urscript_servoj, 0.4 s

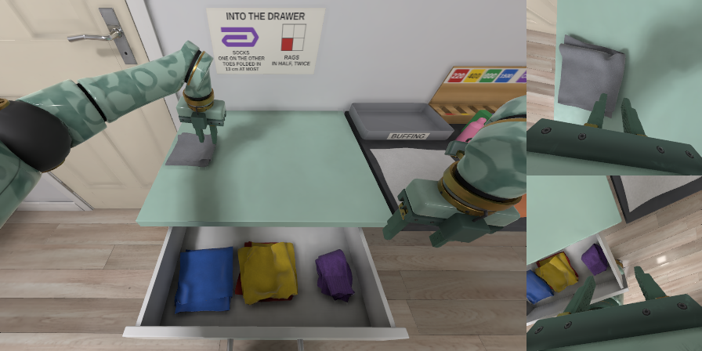R joints 143 67 -123 141 -110 96 -129, 380 -264 859, 0 0 -100, -18 -98 0, 69. L joints 106 18 -88 59 -134 106 4, 698 161 823, 13 8 -99, -5 -100 -9, 27. Torso joints 164. Base. Head 0 49. Camera 228 0 1192, 66 0 -75, 0 -100 0
servoj([2.5036, 1.1697, -2.1488, 2.4661, -1.9251, 1.6807, -2.2600]) # right
rq_move(95) # right
servoj([1.8415, 0.3142, -1.5423, 1.0240, -2.3355, 1.8435, 0.0749]) # left
rq_move(194) # left
set_torso([0.164])
set_base([0.000, 0.000, 0.0000])
set_head([-0.0013, 0.8503])

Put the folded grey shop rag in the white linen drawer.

servoj([1.8128, 0.2411, -1.5341, 0.8398, -2.3361, 1.7810, 0.0491]) # left
set_base([0.000, 0.000, 0.0001])
